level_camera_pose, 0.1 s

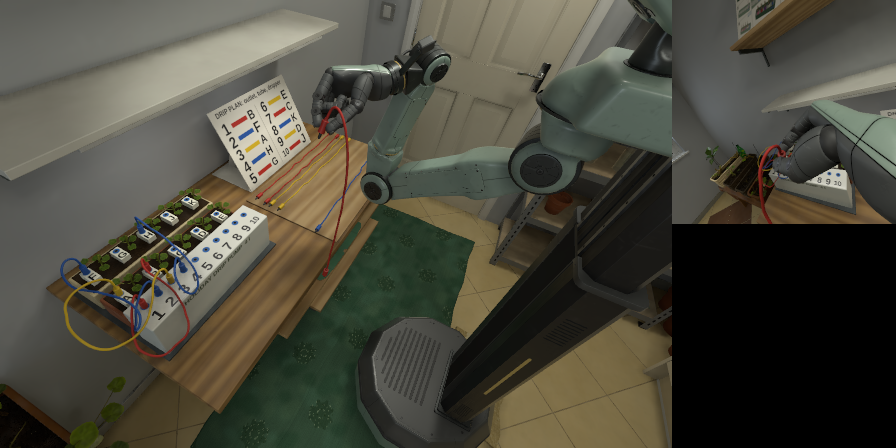R 7 309 563, -40 48 -78, -92 -15 37, 0, tips 20 43 148, 21 70 150, 8 54 76, -13 52 67. Base. Camera 1613, 6 72 69, 100 -9 0
R502577391460548422408485537000t500500500i500500500m500500500r500500500 B500500500

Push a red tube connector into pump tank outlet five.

R503578378472545415404491527000t502513496i502488496
